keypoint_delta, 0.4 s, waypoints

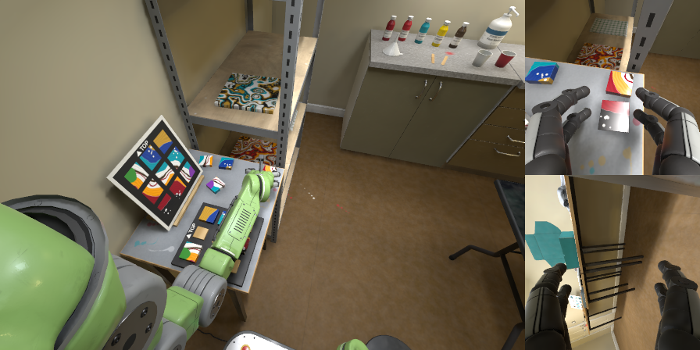R 229 914 -210, -7 36 -93, 2 93 36, 126, tips 18 -74 147, 18 74 147, -18 74 147, -18 -74 147. L 2 740 591, 9 68 73, 99 0 -12, 65, tips 18 40 146, 18 -40 147, -18 -41 147, -18 41 146. Base. Head 20 51. Camera 1655, 0 78 63, 100 0 0

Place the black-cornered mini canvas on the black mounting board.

R500500500 L499541501509495496520496508t500500500i500500500m500500500r500500500 B500500500 E499500
